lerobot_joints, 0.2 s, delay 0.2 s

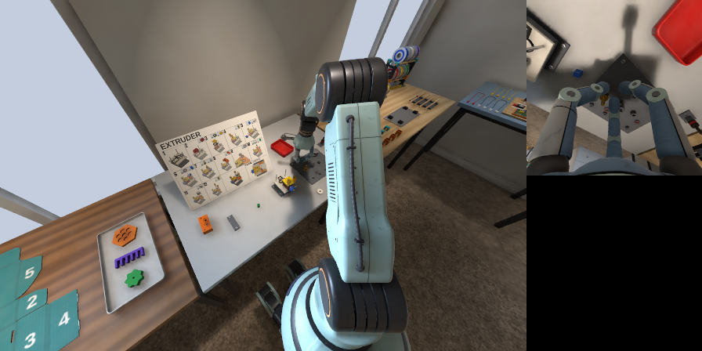R joints 37 36 89 8 48 34, 417 -334 850, -1 1 -100, 24 -97 -1, 18, tips 0 -17 147, 15 8 146, -15 9 146. Torso joints 221. Base. Head -36 51. Camera 37 165 1463, 51 -37 -78, -59 -81 0
{"j1.pos": 37.2, "j2.pos": 35.8, "j3.pos": 89.1, "j4.pos": 8.0, "j5.pos": 48.2, "j6.pos": 33.8, "grip.pos": 13, "thumb_x.pos": 0.0, "thumb_y.pos": -17.1, "thumb_z.pos": 146.7, "index_x.pos": 14.9, "index_y.pos": 8.2, "index_z.pos": 146.4, "middle_x.pos": -15.0, "middle_y.pos": 8.8, "middle_z.pos": 146.4, "t1.pos": 220.7, "forward.pos": 0.0, "left.pos": 0.0, "turn_left.pos": 0.0, "pan.pos": -36.1, "tilt.pos": 51.1}

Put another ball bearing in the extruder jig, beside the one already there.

{"j1.pos": 41.6, "j2.pos": 43.2, "j3.pos": 80.8, "j4.pos": 8.7, "j5.pos": 48.4, "j6.pos": 31.3, "grip.pos": 13, "thumb_x.pos": 0.0, "thumb_y.pos": -16.6, "thumb_z.pos": 146.8, "index_x.pos": 15.2, "index_y.pos": 8.1, "index_z.pos": 146.4, "middle_x.pos": -15.1, "middle_y.pos": 8.9, "middle_z.pos": 146.4, "t1.pos": 220.7, "forward.pos": 0.0, "left.pos": -0.2, "turn_left.pos": 0.0, "pan.pos": -36.0, "tilt.pos": 51.1}
